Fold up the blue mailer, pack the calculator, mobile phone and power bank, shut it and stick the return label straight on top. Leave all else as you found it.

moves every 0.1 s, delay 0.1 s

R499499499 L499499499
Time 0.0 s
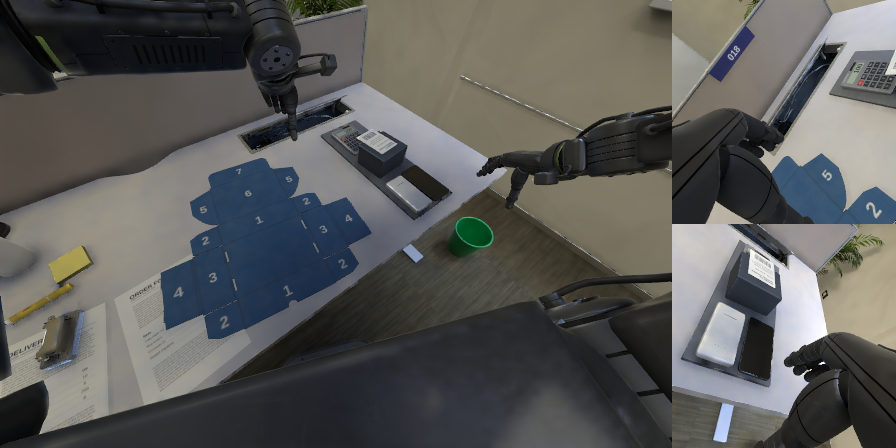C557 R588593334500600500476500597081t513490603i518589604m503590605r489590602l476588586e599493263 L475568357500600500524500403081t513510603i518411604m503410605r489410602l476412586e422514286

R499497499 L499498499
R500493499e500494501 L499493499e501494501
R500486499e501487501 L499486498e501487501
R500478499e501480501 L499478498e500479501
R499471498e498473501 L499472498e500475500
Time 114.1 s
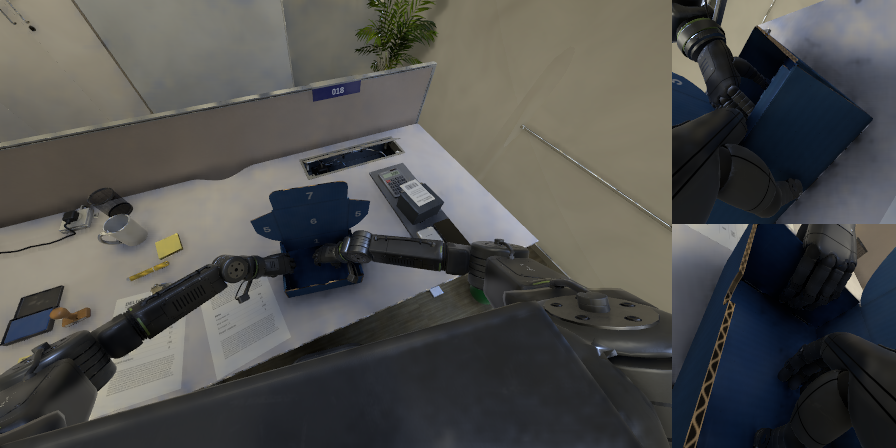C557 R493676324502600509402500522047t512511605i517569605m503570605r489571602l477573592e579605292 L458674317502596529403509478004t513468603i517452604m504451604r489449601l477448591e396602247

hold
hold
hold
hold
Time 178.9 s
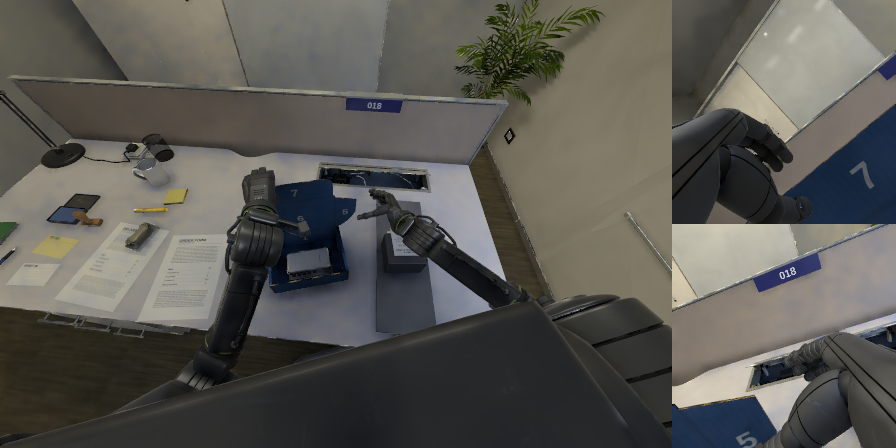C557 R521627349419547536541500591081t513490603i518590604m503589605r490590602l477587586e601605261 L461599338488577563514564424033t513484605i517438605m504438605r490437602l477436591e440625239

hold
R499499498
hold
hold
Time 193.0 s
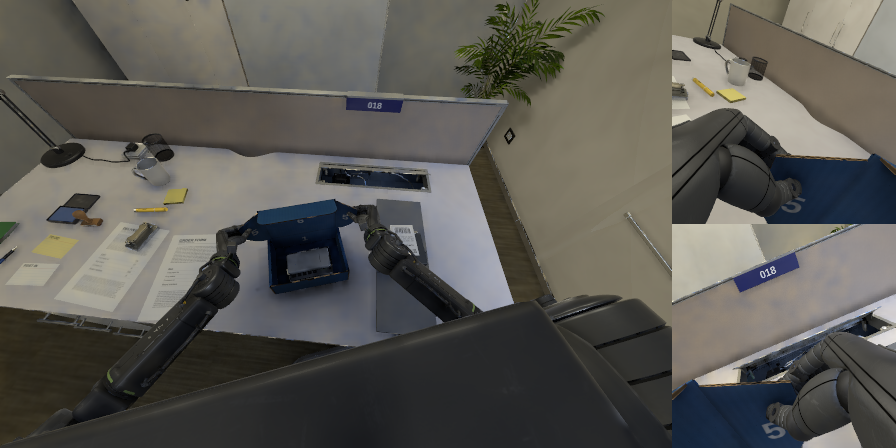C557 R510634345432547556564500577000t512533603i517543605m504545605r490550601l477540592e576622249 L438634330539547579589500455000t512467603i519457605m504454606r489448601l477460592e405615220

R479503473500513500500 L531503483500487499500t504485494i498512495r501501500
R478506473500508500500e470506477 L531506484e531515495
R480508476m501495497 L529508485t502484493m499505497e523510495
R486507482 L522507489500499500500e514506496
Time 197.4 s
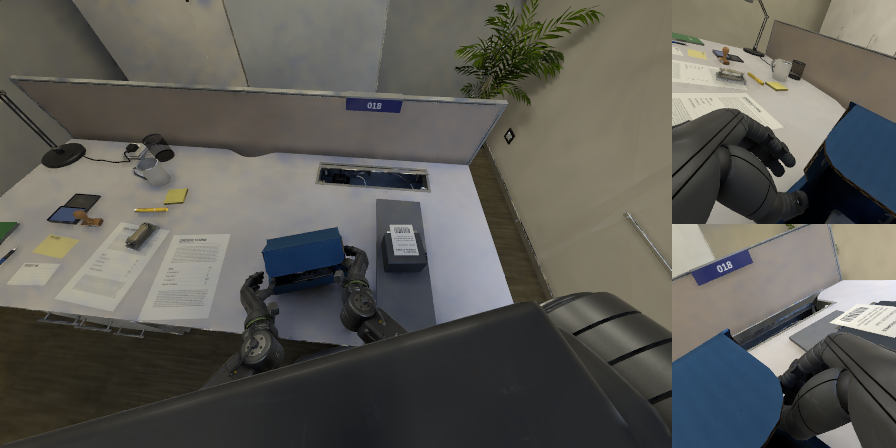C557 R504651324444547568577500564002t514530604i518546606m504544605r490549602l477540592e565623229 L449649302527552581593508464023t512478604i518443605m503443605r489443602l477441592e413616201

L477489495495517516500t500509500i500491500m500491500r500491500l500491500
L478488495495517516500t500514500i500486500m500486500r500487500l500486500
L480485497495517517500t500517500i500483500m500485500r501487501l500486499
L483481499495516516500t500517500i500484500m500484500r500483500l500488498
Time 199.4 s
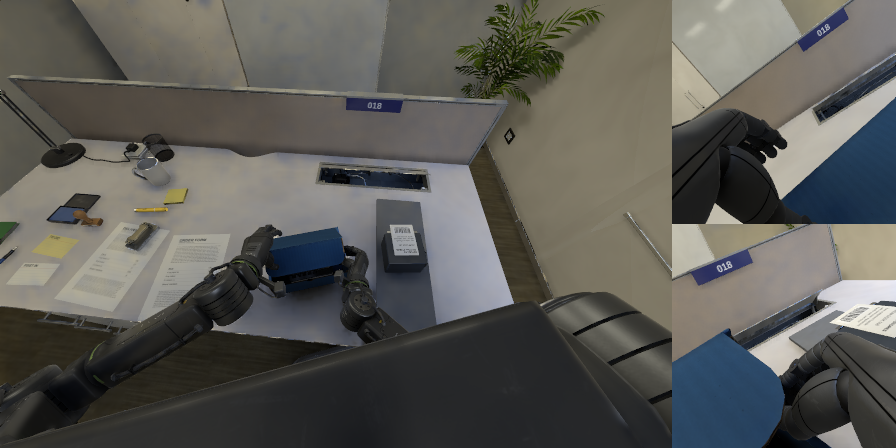C557 R505650324444547568577500564002t513531604i518546606m504543605r490549602l477540592e565623228 L465626313511594533496534406070t512502604i518420606m503420605r490419602l477419589e394603239

Rt500502499i500498499m500499499 L526511512489510512500
Rt500499500i500501500m500501500r500501500 L516518512484503507500
Rt500499500i500501500m500502500r500502500l500502500 L507521510481499504500
Rt500498500i500502500m500502500r500503500l500503500 L503518507481499503500
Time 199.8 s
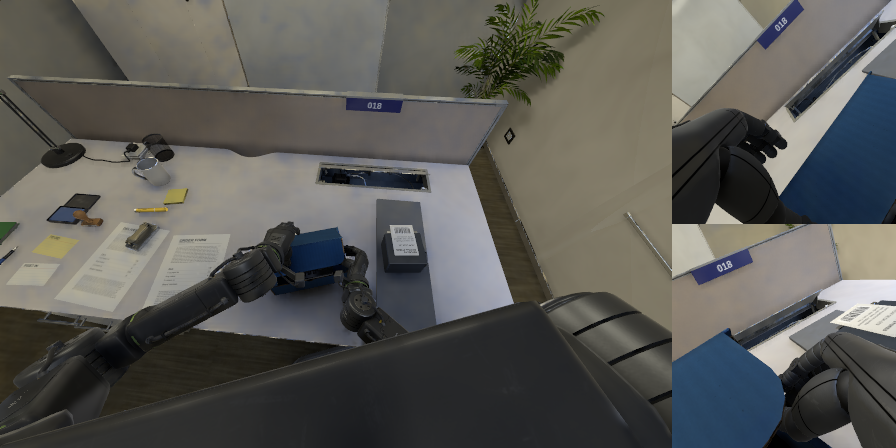C557 R504651324444547568577500564004t513529604i518547606m504545605r490549602l477540592e565623228 L471631316503598518486518403071t512503604i518420606m503420605r490419602l477419589e401605251

R501500492t500497500i500502500m500503500r500503500l500504500 L501512504486500502500
R502499484t500494500i500507499m500507500r500506500l500507500 Lt501499501
R505498474t500493500i500512499m500510500r500507500l499513500e512492483
R511497469t500495500i500508499r500504500l500514500e518489480 Lt502499501
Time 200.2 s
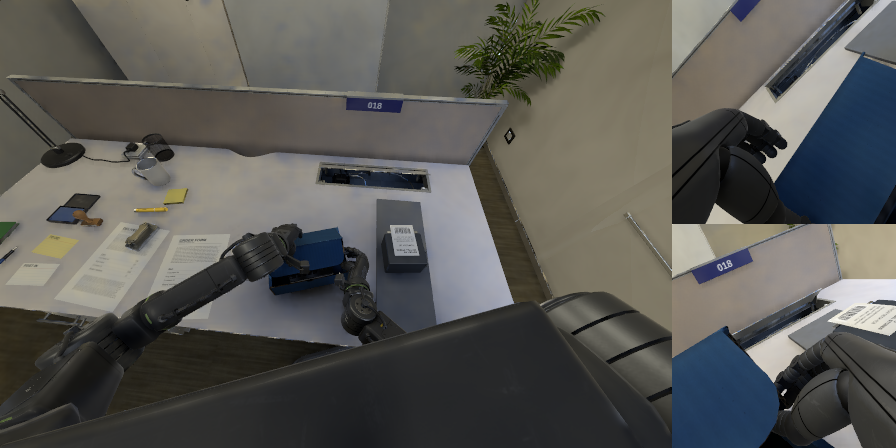C557 R505651319443547568577500564016t513524604i518554605m504551604r490555602l477548592e567622225 L472634317501600505485505401071t512503605i518420606m503420605r490419602l477419589e403604254

R529494474i500504500m500505501l500510500e532484481 Lt502499500
R545492483i500499500m500502501l501506500e542480485
R540493493
R524495497
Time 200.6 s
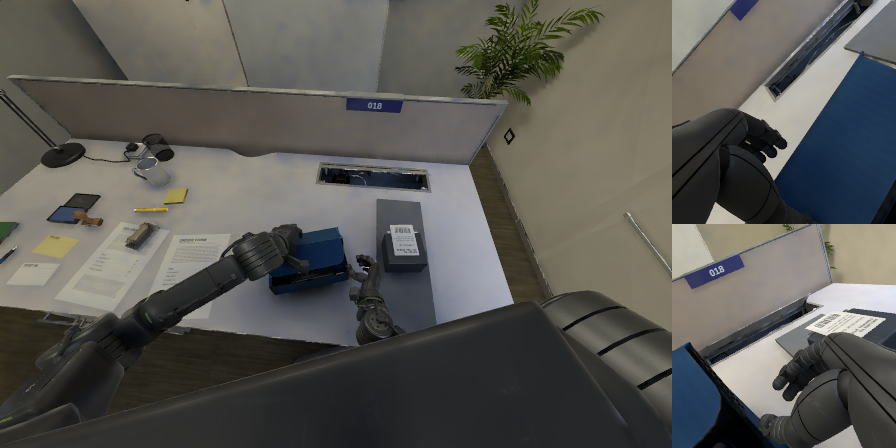C557 R516649313443547568577500564023t513522604i518557605m504556605r490557602l477559592e578616220 L472634317501600505485505401070t513502605i518420606m503420605r490419602l477419589e403604255

R509498499 Lt501499500
hold
Lt501498500
hold
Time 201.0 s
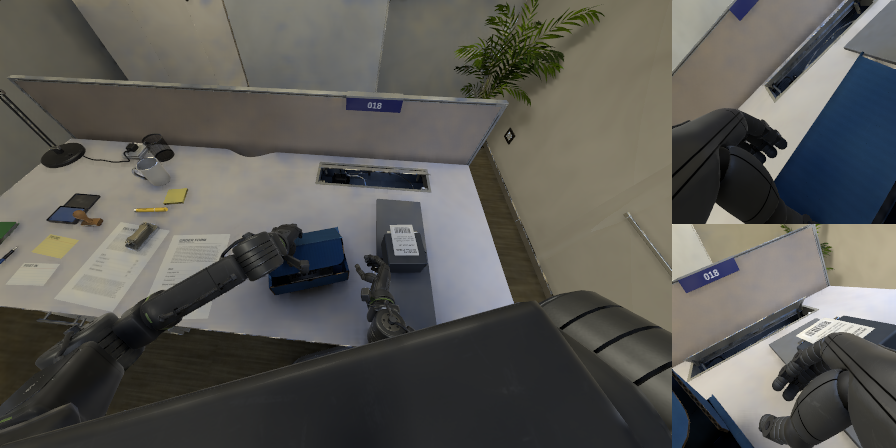C557 R518648313443547568577500564023t513522604i518557605m504556605r490557602l477559592e580615220 L472634317501600505486505401070t513502604i518420606m503420605r490419602l477419589e403604254

hold
hold
R501500500 Lt500498500
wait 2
Lt500499500
hold
Lt499499501
hold
R500498501501497498500t499494501i500506500m500507500r500507500l500506500
R497494506503491494500t499488501i500512500m500513500r500511501l500510500
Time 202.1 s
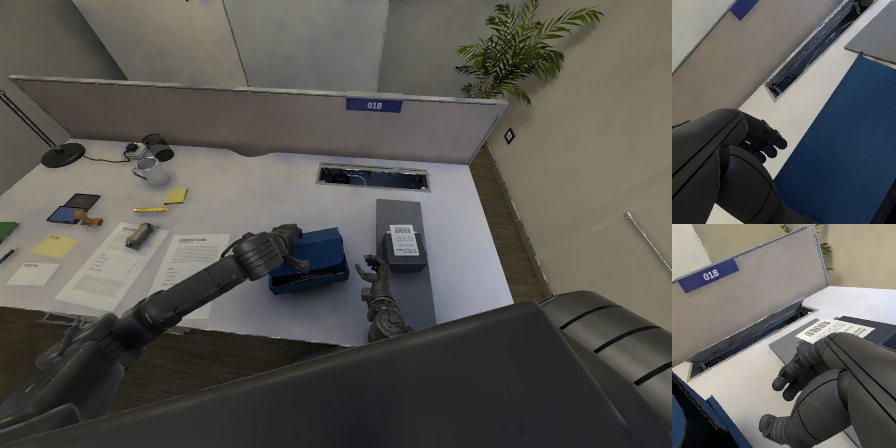C557 R518648313443547568577500564023t513521604i518557605m504556605r490557602l477559592e580615220 L472634317501600505486505401070t513502605i518420606m503420605r490419602l477419589e403604254

R495490510505485490500t500483500i500517500m500514500r500517500l500514500
R495488513505482487500t500482500i500518500m500516500r500517500l500514498 L500500500
R495487515506480486500t500482500i500518500m500519500r500517500l500514496
R495487515506480486500t500483499i500516499m500519500r500515500l500513494 Lt500499500
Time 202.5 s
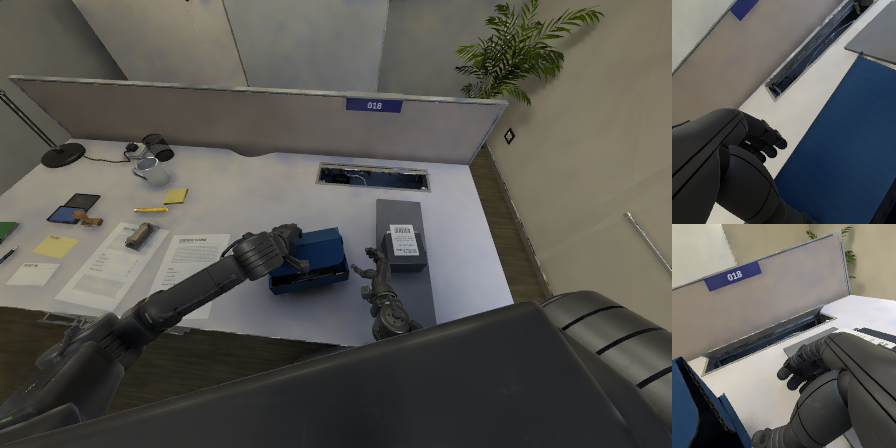C557 R517646316439551560565489575059t513503605i518576606m504574606r490576602l477576591e587614227 L472634317501600505486505401070t513502605i518420606m503420605r490419602l477419589e403604255

R495486516506480486500e528491538
R495486516506480487500r500507500
R494487517505480486500l499504498
R493489518505480486500r500502500 Lt499498500
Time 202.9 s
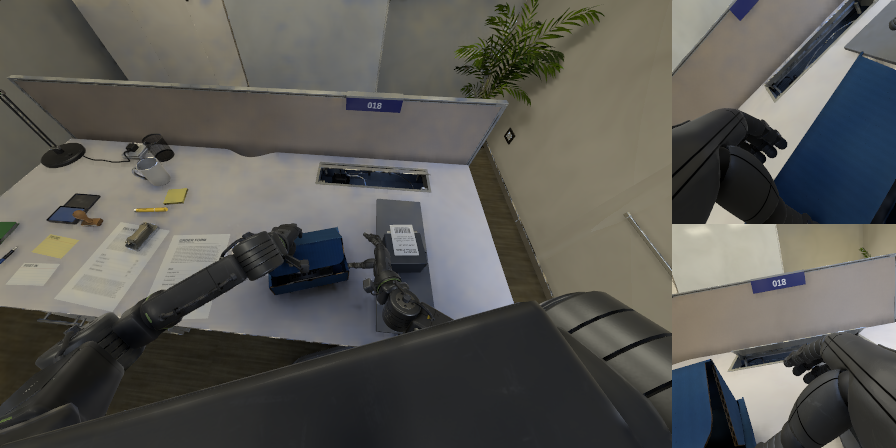C557 R515642322434557549543475587081t513490603i518589604m503590606r489589602l477585587e596611239 L471634317501600505486505401070t513502605i518420606m503420605r490419602l477419589e403604254

R492492519506480486500
R490496519506480487500
R489500519506480487500 Lt500498500
R488504519505480486500
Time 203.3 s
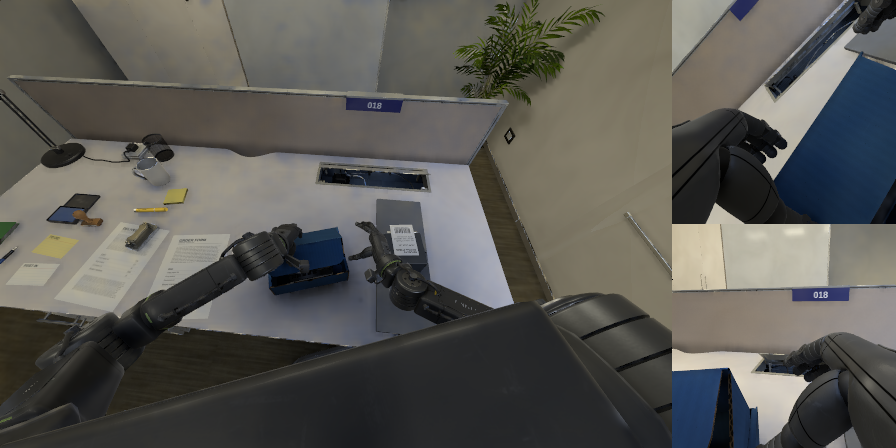C557 R512640328434564538518464592081t513490603i518589604m504590606r489590602l476588586e600607253 L471634317501600505486505401070t512502605i518420606m503420605r490419602l477419589e403604254

R488507518505480486500
R488509518506480486500
R488510518506480486500
R487510518506480486500
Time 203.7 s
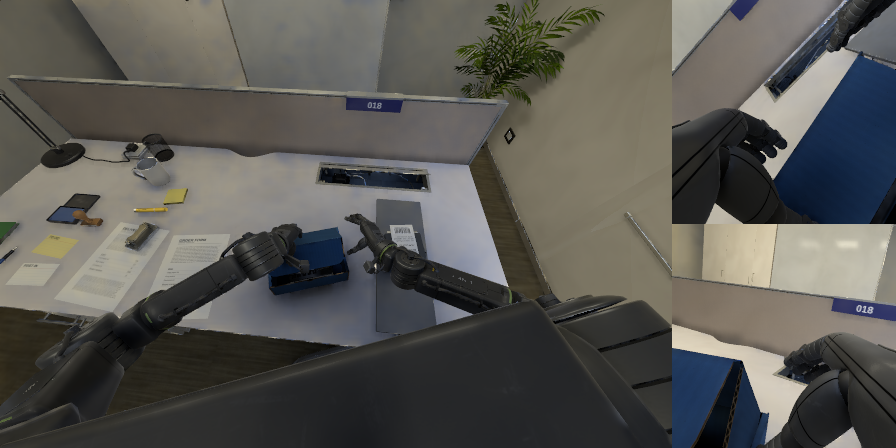C557 R508643333437573528490457590081t513489603i518589604m504590606r489590602l476588586e601603266 L471634317501600505486505401070t512502604i518420606m503420605r490419602l477419589e403604254

R487510519505480486500
R486510519505480486500
R486509519505480486500
R486509520506480486500
